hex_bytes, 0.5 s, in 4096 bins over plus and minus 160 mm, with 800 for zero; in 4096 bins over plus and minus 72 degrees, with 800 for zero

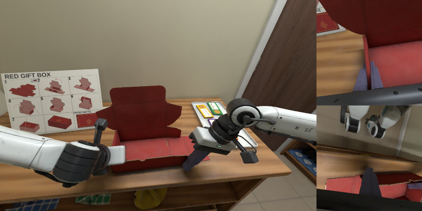R 103 419 221, -42 90 -6, -90 -43 -12, 0. L -170 427 273, -7 81 58, 99 0 12, 9. Base. Camera 451, 0 57 82, 100 0 0

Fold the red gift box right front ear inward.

4E794789380F83B7FDFFF800800800800800800FFF800800800
